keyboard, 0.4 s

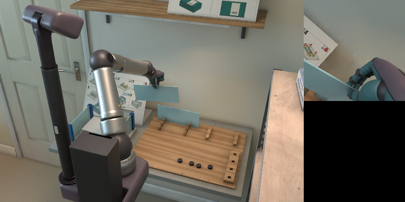R 13 908 1622, 14 98 15, 32 -19 93, 0, tips 15 41 124, 24 54 126, 7 55 125, -10 42 56, -22 41 51. Base. Camera 1202, 0 53 85, 100 1 0

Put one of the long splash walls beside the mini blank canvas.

> a93 f7 s54 i7 e1 l1
